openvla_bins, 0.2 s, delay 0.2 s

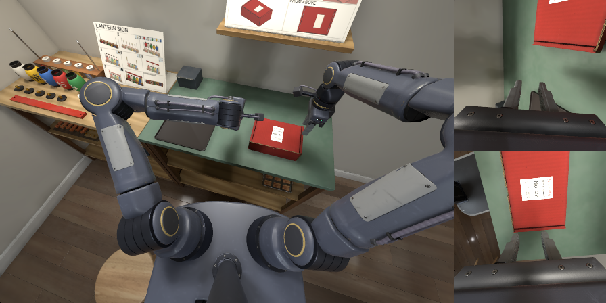R 304 -93 623, 0 49 87, 28 -83 47, 40. L 49 -158 671, 20 -24 95, -19 94 28, 30. Base. Head 5 60. Camera 671, 0 -50 -87

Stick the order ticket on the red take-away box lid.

152 135 116 128 128 128 92 128 128 128 128 128 128 70 128 128 128 128 128
